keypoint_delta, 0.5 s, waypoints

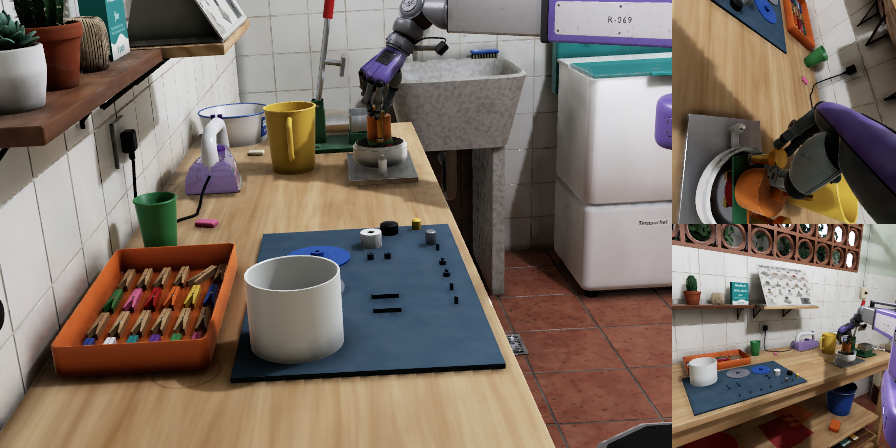R 76 366 1858, -16 96 24, -66 8 -75, 21, tips 14 28 122, 24 65 123, 5 64 123, -8 28 70, -17 30 61. Base. Camera 513, -2 32 95, 100 6 0

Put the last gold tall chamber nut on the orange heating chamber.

R494500497504502489520498523t502512496i499494499m501493498r499502504l500502507 B500500500
